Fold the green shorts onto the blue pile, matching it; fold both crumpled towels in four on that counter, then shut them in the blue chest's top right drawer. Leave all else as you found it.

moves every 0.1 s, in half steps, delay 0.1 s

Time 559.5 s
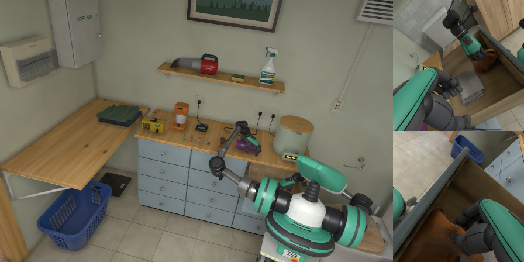C532 R679804565508600494403509521003t517541623i521559626m503558626r487552621l472554609e761758509 L621752602500600500401500517044t515482624i521424625m504424625r488423622l472421609e559741547

hold
hold
hold
hold
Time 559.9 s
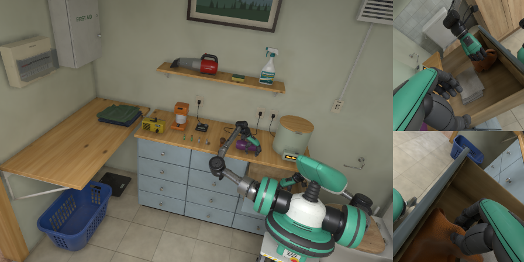C532 R679804565508600495403509521003t517541623i521559626m503558626r487552621l472554609e761758509 L621752602500600500401500517044t515482624i521424625m504424625r488423622l472421609e559741547

hold
hold
hold
hold
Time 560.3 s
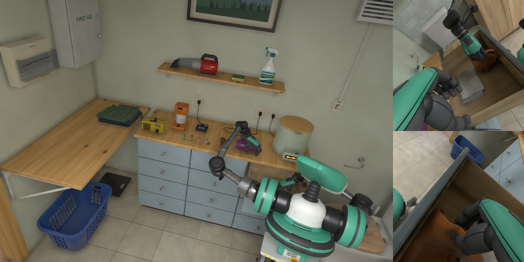C532 R679804565508600495403509521003t517541623i521559626m503558626r487552621l472554609e761758509 L621752602500600500401500517044t515482624i521424625m504424625r488423622l472421609e559741547

hold
R488512503498500498500
R475524508495500497500
R467530510495500497500
R467528508495500497500
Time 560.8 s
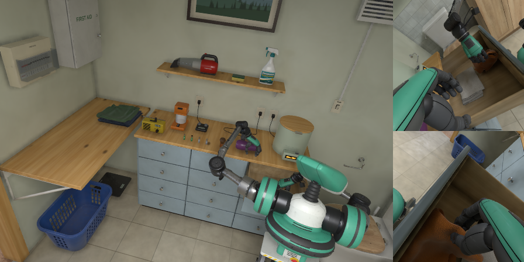C532 R675809566509599492403511521003t517541623i521559626m503558626r487552621l472554609e757759512 L621752602500600500401500517044t515482624i521424625m504424625r488423622l472421609e559741547

R469526507495500497500r500499500
R469526507496500499500
R469528507496502499500
R469526509495502497500
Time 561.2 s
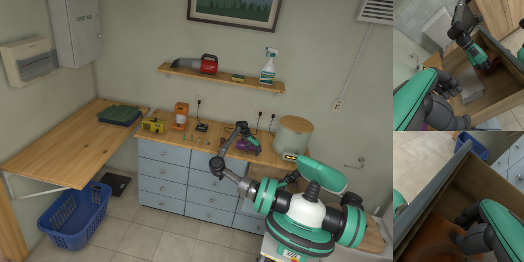C532 R669814567511599488403513520003t517541623i521559626m503558626r487551621l472554609e749762516 L621752602500600500401500517044t515482624i521424625m504424625r488423622l472421609e559741547

R469524509495500497500e463502519
R469522509497500497500
R469522509497500497500
R469522509496500499500
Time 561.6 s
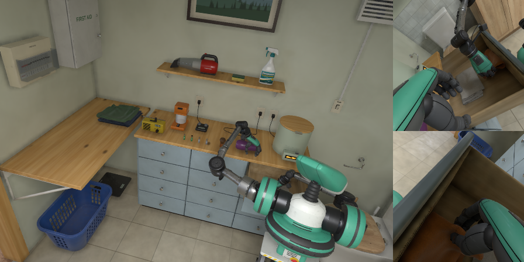C532 R661820569514598484403517520003t517541623i521559626m503558626r487551621l472554609e741763520 L621752602500600500401500517044t515482624i521424625m504424625r488423622l472421609e559741547

R469522509498502498500
R469520509497502497500
R469520509497500497500
R469520509497500497500
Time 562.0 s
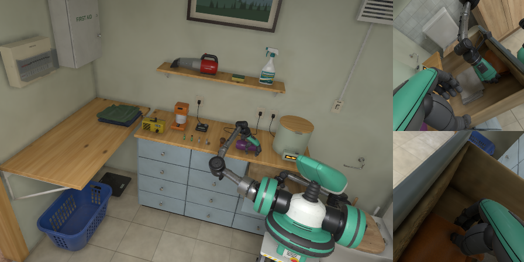C532 R654825571515597481404519520003t517541623i521559626m503558626r487551621l472554609e732765522 L621752602500600500401500517044t515482624i521424625m504424625r488423622l472421609e559741547

R469518509497500497500
R469516509496502499500
R469516509496502499500
R473516508497500497500
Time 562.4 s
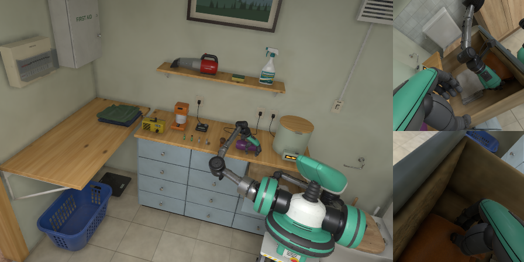C532 R648829573517596477404521520003t517541623i521559626m503558626r487551621l472554609e721766523 L621752602500600500401500517044t515482624i521424625m504424625r488423622l472421609e559741547

R483510506
R494502501
hold
hold
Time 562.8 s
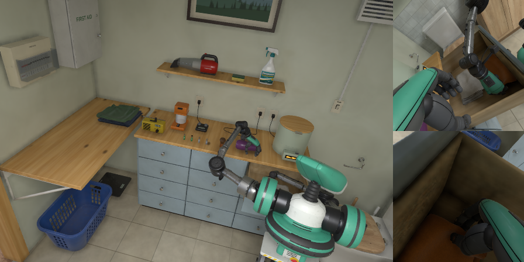C532 R645830574518596477405523520003t517541623i521559626m503558626r487551621l472554609e718766523 L621752602500600500401500517044t515482624i521424625m504424625r488423622l472421609e559741547

hold
R499502504
R497506507502500498500
R497508507
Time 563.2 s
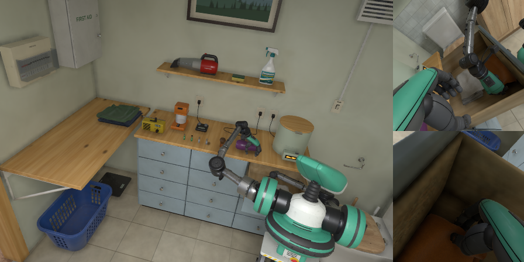C532 R645831575518596477405523520003t517541623i521559626m503558626r487551621l472554609e716766524 L621752602500600500401500517044t515482624i521424625m504424625r488423622l472421609e559741547

R499508506502500498500
R499504504
hold
hold
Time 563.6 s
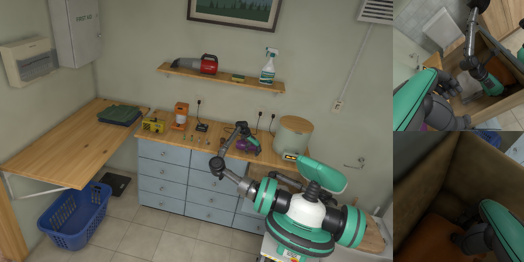C532 R645832576520595478405524520003t517541623i521559626m503558626r487551621l472554609e714766524 L621752602500600500401500517044t515482624i521424625m504424625r488423622l472421609e559741547

hold
Rt502524489i499483494r500501500
Rt500514495i499489497m501494498r500503500l500503500
R498498500t499498500i499498499m501501499r500508500l500507500
Rt498493500i499501499m500503499r500509500l500507500
Rt498493501m500502499l500506500
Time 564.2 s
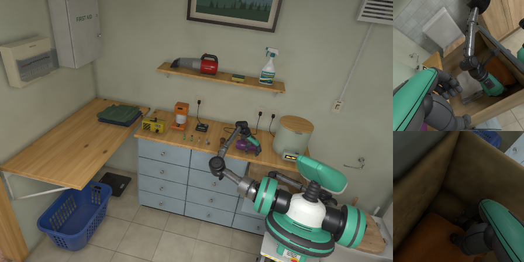C532 R645832576520595478405524520008t516537624i521560626m504560626r487558621l472560609e714766524 L621752602500600500401500517044t515482624i521424625m504424625r488423622l472421609e559741547

Rt498494501
Rt499493500i500503500m500503500r500504500l500505500
R498498498t500497500
R496498499t500497500i500505500m500505500r500505500l500505500
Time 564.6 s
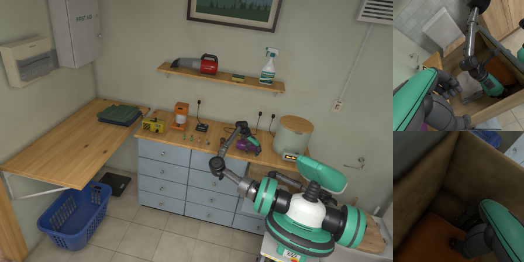C532 R645832576520595478405524520018t514529624i521562625m504563625r487563621l473565609e714766524 L621752602500600500401500517044t515482624i521424625m504424625r488423622l472421609e559741547

R496498501t501498500i500504500l500504500
R496494501t500496500i500505500m500505500r500505500l500505500
R494486499502500502500t500495500i500506500m500505500r500505500l500505500
R494478499t500496500i500504500
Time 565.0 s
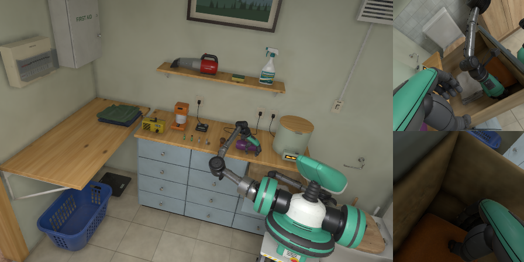C532 R644831576520596478405524520026t515526624i521567625m504568625r487568621l473570609e714766524 L621752602500600500401500517044t515482624i521424625m504424625r488423622l472421609e559741547

R496470501502498502500t500493500i500507500m500507500r500507500l500507500e510482506
R498464500505500503500e516478507
R500462500505502503500e523484503
R502456498505502505500e527486502
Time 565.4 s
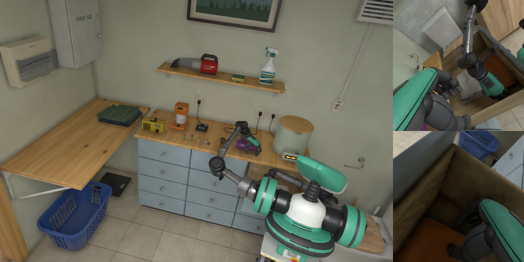C532 R643823577518597481405521521041t515519624i521575625m504575625r487576621l473578609e717762525 L621752602500600500401500517044t515482624i521424625m504424625r488423622l472421609e559741547

R501454496505502505500e530486503
R503448497505502505500e530480503
R503448497505502505500
R503442495506506507500i500499500m500499500r500499500l500499500
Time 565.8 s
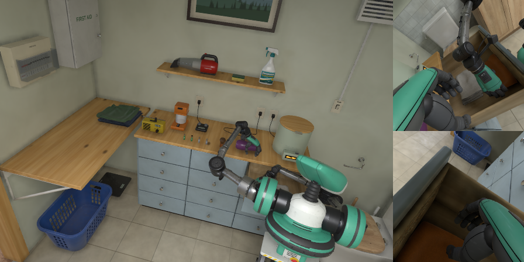C532 R643814576514598485404517523042t515519624i521575625m504575625r487576621l473578609e724758525 L621752602500600500401500517044t515482624i521424625m504424625r488423622l472421609e559741547

R505440493506512507500
R506434492508516506500t500501500e543464498
R508428488508518508500i500499500m500499500r500499500l500499500e547446498
R509428484508518508500t501503500r500498500l500499500e546448494
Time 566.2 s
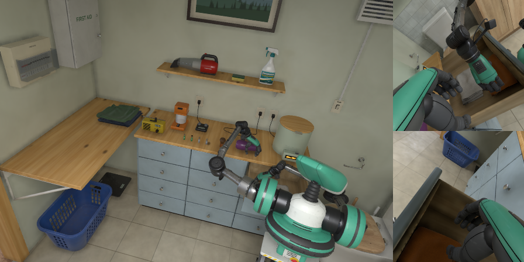C532 R644798574507599490407510535040t515519624i521574625m504574625r487575621l473577609e733750525 L621752602500600500401500517044t515482624i521424625m504424625r488423622l472421609e559741547

R508432482508518506500t501508499i500497500m500498500l500499500
R508442480506518507500t500501500i500500501m501500500l500498500
R508452480506516509500t500506499i500497500m500498500
R508466480508520508500t500499500i500498500m500498500r500498500
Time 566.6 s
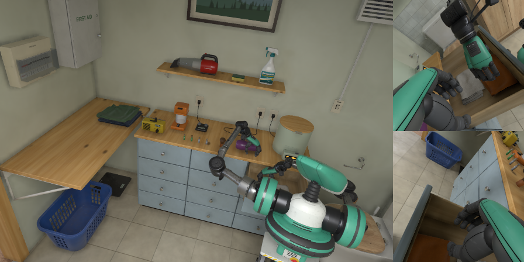C532 R646785570500600496412502547034t515524624i521573626m504573625r487573621l473575609e742743522 L621752602500600500401500517044t515482624i521424625m504424625r488423622l472421609e559741547

R507476478510524506500t500503500i500497500m500499500l500499500
R507484476510526506500t500499501m500498500l500499500
R504486472510528506500t500503500i500497500r500498500l500498500e524476486
R503486470508528506500t501510498i500494499m500496500r500497500l500497500e522474487
